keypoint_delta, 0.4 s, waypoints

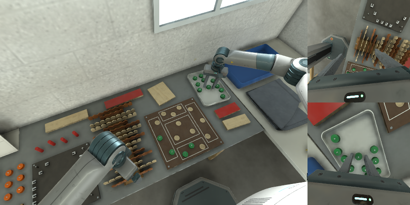R 341 857 660, 0 100 0, -97 0 23, 45. L -127 662 118, 0 100 0, -76 0 65, 128. Base. Camera 880, -2 85 53, 100 3 0

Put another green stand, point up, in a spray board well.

R500498500474499507526499494 L500500500 B500500500
